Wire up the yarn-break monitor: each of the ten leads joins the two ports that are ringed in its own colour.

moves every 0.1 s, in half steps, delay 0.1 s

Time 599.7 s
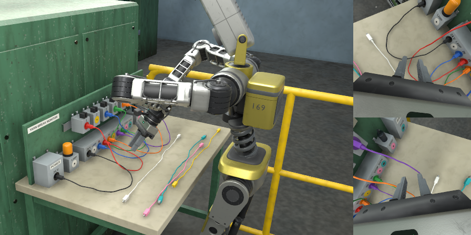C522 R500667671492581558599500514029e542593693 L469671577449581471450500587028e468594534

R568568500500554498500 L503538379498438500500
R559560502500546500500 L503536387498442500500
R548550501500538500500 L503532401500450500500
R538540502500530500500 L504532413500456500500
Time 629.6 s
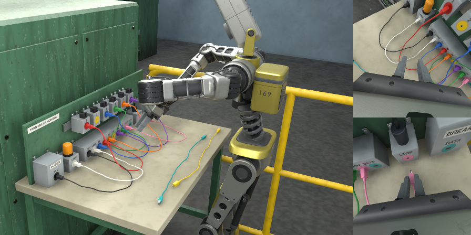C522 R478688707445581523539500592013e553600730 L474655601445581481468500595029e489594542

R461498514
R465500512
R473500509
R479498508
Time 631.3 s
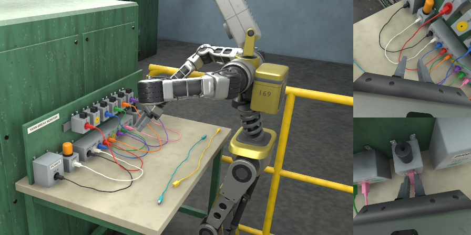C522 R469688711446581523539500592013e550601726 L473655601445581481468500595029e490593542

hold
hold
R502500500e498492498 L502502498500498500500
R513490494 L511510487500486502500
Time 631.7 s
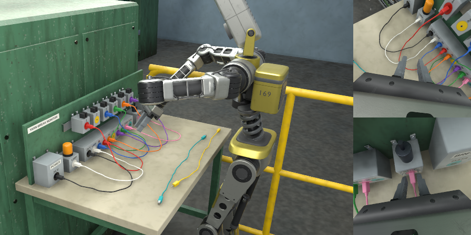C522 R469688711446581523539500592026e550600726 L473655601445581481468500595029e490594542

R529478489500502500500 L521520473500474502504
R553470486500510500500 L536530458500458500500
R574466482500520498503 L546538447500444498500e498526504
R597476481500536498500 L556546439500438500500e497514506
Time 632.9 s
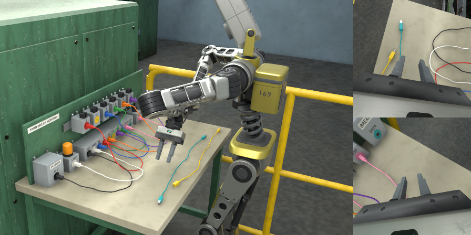C522 R528680701482581556595501531029e558606733 L504678572478581446407500537037e492607540

R623502484502560498500e500520496 L551532472500484500500
R617504483502556498500e491506491 L543526475500488500500
R607508484502552500500e500514498 L532520480500490500500
R593514488500546500500 L517512490
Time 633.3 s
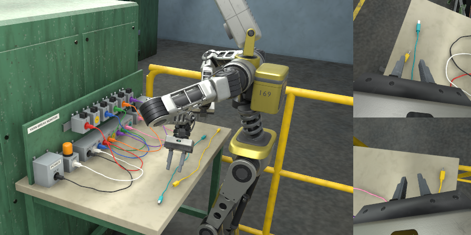C522 R554681697506581558599500489029e558610732 L514684567484581443404500528037e494611539

R581518489500540498500
R561518491500530498500
R544518493500522498500
R532516496500512498500
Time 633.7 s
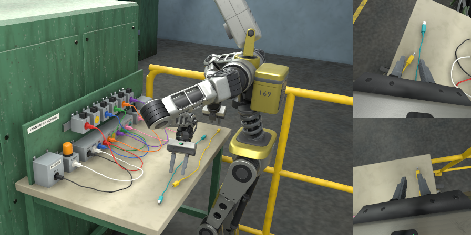C522 R567683695520581555593501464029e562615733 L515685565485581443403500526037e494612538

R502500504498500500500 B500500500
L502496504
R505502506500500500500
hold
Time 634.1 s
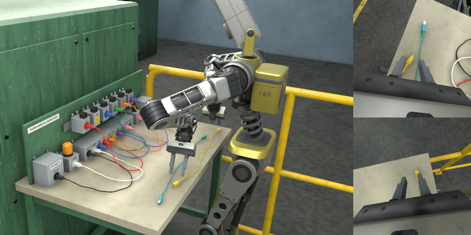C522 R567683695520581555593502463029e562615733 L516686565485581443403500526037e494612538

hold
R500502504500500500500
Re492492497
Re487488495
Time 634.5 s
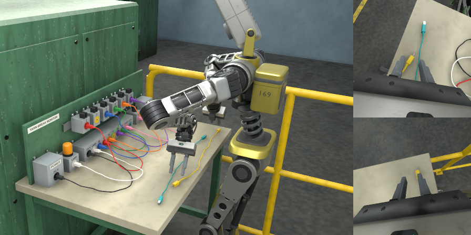C522 R567684695520581555593502463029e561615733 L516685566485581443403500526037e494612538

Re485482496
hold
hold
hold
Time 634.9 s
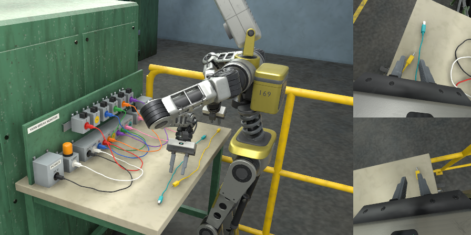C522 R567683696520581555593503463029e560612732 L516685566485581443403500526037e494612538

hold
hold
Re481480492
R500500500e462458482
Re455448477
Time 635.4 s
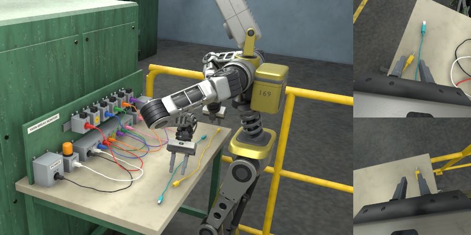C522 R567684696520581555593503463029e556608730 L516685566485581443403500526037e494612538

Re454448467
Re454444465
Re467458472
hold
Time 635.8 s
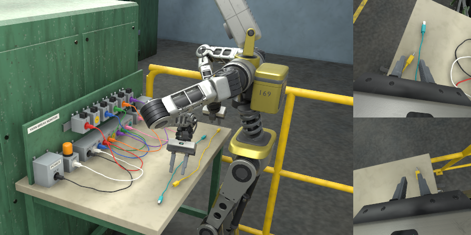C522 R567683696519581555593503463029e547598724 L516685566485581443403500526037e494612538

hold
R500500500500502500500
R502502500500508500500
R504502500500514500504e516512516
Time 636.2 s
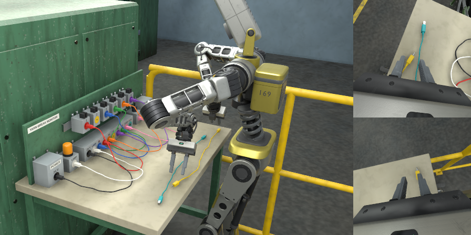C522 R567683695520581555593502462029e547598724 L516685566485581443403500526037e494612538

R506504499500522498500e527520529
R510506497500530498505e534528530
R510506497500532498500e531522527
R510504497498532498500
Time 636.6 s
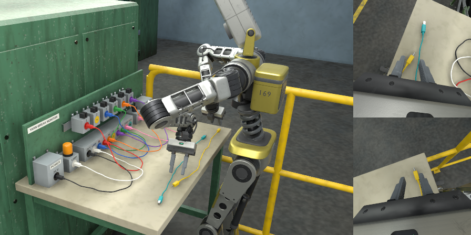C522 R569684695531581550584501446035e553602729 L516685566485581443403500526037e494612538

R506504497498526498500
R504504498500520500500
R504504498500512500500
R502502500500504500503
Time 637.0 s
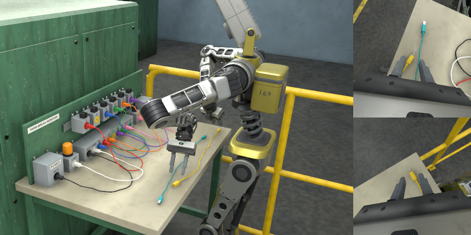C522 R570685695540581543573500432035e556603732 L516685566485581443403500526037e494612538

hold
hold
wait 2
R500494500 L500496500
R500484500e500482500 L500484500e500484500
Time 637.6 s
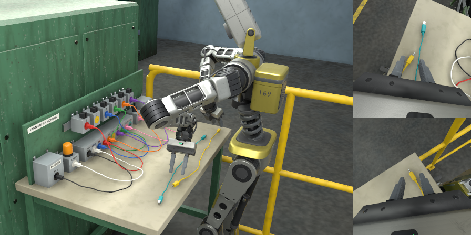C522 R570685695540581543573500431038e556603732 L516685566485581443403500526037e494612538

R500472500e500470500 L500472500e500470500
R500472500e500470498 L500472500e500470500
R500484500e500484500 L500484500e500484500
Re500496500
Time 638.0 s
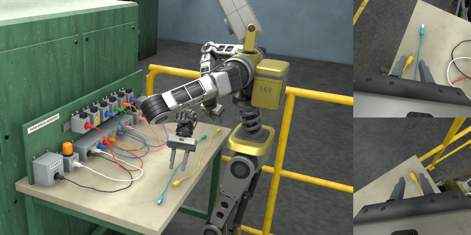C522 R570680695540581543573500431038e556597732 L516680566485581443403500526037e494606538

hold
hold
hold
L502506500500510500500
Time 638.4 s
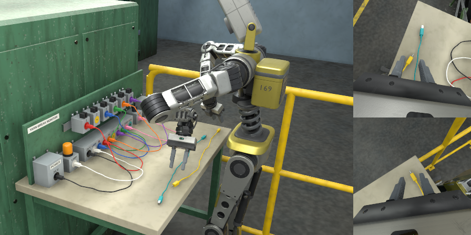C522 R570680695540581543573500431038e556597732 L516680566485581443403500526037e494606538

L502514498500520500495
L504522498500528500500
L506526499500534500496
L506528501500538500500
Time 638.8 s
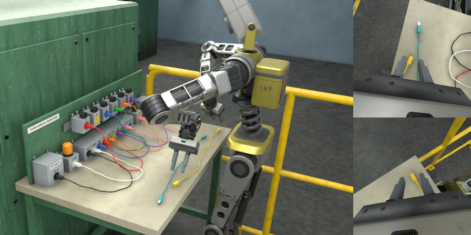C522 R570680695540581543573500431038e556597732 L517684566474581447410500544029e494609541

R500504500500502500503 L504528500500536500500
R504524504500510500500e521528512 L499526494500522500500
R507546509500520500500e536544518 L495526491
R509560511500520500500e534548512 L495528491
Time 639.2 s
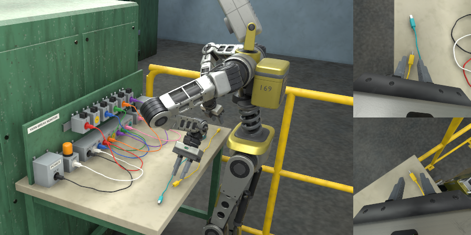C522 R571685696543581540567500426041e560602734 L517690565465581452419500559029e494612542

R507560507500516500500e531550507 L495528492
R502542504500510500500e523536504 L497520494
R500522502498504500460 L498510498502502500471
hold
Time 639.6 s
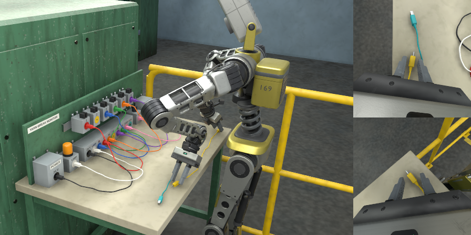C522 R572694697547581536561500421033e564610735 L516694563465581453419500559013e495613542

L500502500500500500500
hold
R500498500 L500500500
R498480498500498500500 L498488500
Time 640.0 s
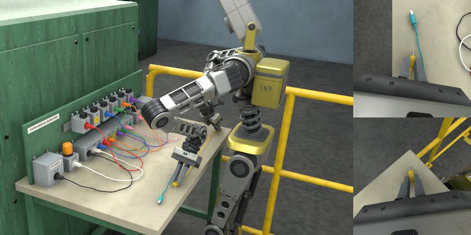C522 R572694697547581535561499421013e564610735 L516694563465581453419500559013e495613542

R489460495500492500500 L494472503500502500500
R457442477500474500500 L479456512500510500500
R421434457502454500500 L460446525500522500500
R397442443502440500500 L441444533500530500500
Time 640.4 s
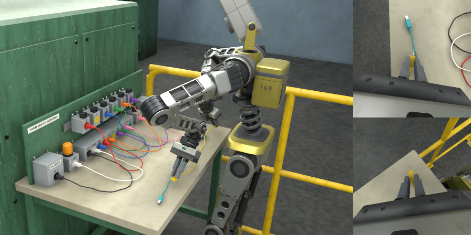C522 R563683692539581544575500434013e556605730 L511685566461581456425500566013e493607540

R388454438500434500500 L434448536500536500500
R386464436500432500500 L430452540500538500500
R384468434500430500500 L430456540500540500500e506454479
R382470433498430502500 L428458542500540500500e516468466
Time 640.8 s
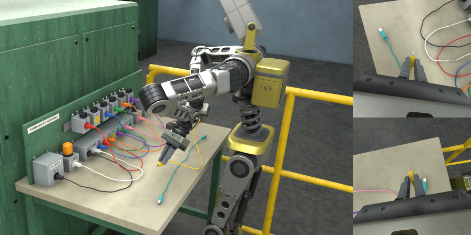C522 R538674678513581558598500478013e539599711 L497675575451581468445500584013e493596537

R382470433498430504500 L428458542500540502500e522476459
R384470434499430506500 L426458542500540502500e524482463
R384472434497430508500 L426460542500540500500e523482469
R384472436495432511500 L428460542500540500500
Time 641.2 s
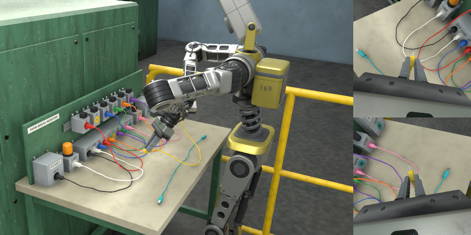C522 R513667664480581555596504529013e532591698 L481666584444581484472500596013e497591529

R384472436493432511500 L428460542500540500500
R384472434491430511500 L430460540500540500500
R386472434489430511500 L428460542500540500500
R388478434485432512500 L428462542500540500500
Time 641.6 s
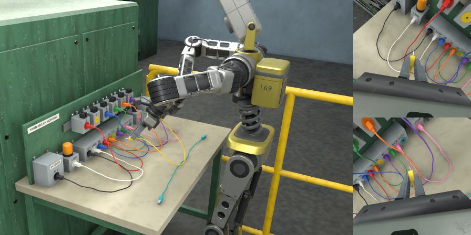C522 R489661649451580533569513572013e531584694 L466658593442581501501500600013e500586525

R393492440483436512500 L428464542500540502500
R409530464479454512500 L428470542500540502500e497480506
R432572489477474511500 L430478544500540500500e488476517
R453596507477490509500 L439490549500530500500e477484531
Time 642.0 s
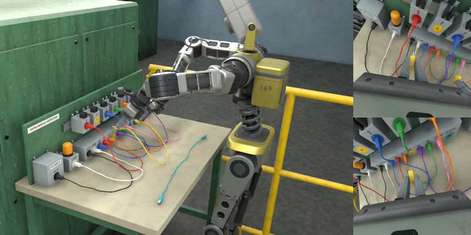C522 R469667641437578503539528588013e531590696 L450651602444581518530500595013e499581527

R462598516481498508500 L453502551500520500500
R458590523487500506500 L469514548500510500500
R451572528490502503500 L479516543
R453550525 L486514536
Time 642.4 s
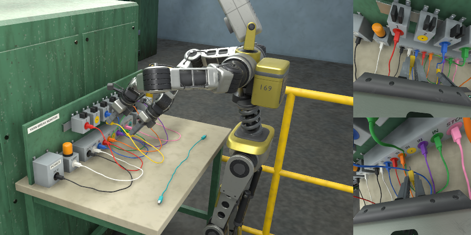C522 R459684645434575495536538585013e533604695 L442653612446581523539500592013e493581536

R462530520498500500500 L489510527
R479514512 L494506515
hold
R500502502
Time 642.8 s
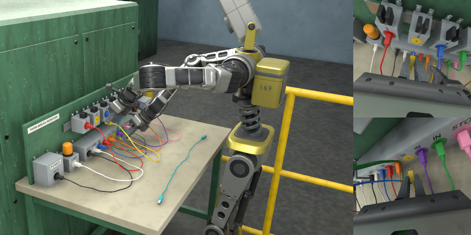C522 R454688647434575494536539585013e533607693 L441654616446581523539500592013e491581540

hold
R498500502 L500500500
R494500505 L491500505
R487498508 L481498510498500500500
R481498510 L474498515
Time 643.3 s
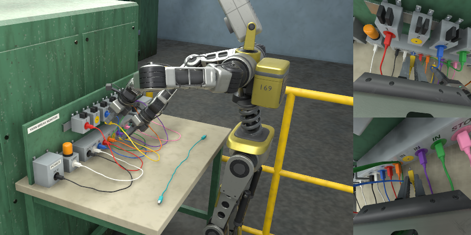C522 R453688648434575494536539585013e533607692 L439654617446581523539500592013e490581542

R477498511 L468500516
R477498511 L471500513
R479500508 L477500511
R479500508 L477500509
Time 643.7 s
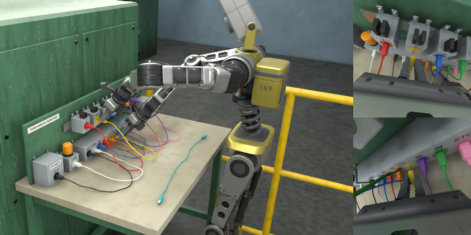C522 R448688650434575494536539585013e533608690 L434654620446581522539500592013e488581546

R477500511 L475498511500500500500
R473500511 L473500511
R471500513e503516490 L471500511
R471500513 L471500511
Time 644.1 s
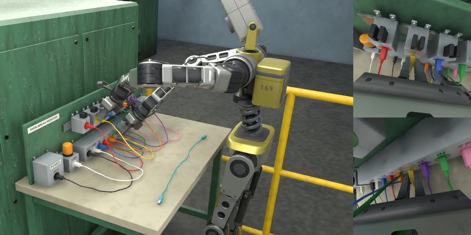C522 R446688651435576493537539585013e533609688 L432654621448582521539501592013e487581549

R479502510 L477500509
R492500505 L490500503
R504500502 L502500498
R506500499 L504500498
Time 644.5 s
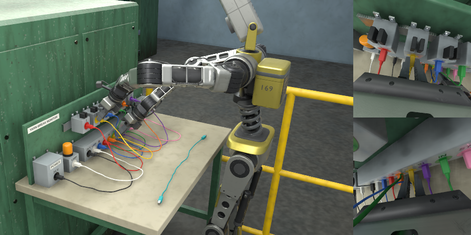C522 R446688651434575494536539585013e533609689 L431654621447582522539501592013e487581548

hold
hold
hold
hold
L504498498
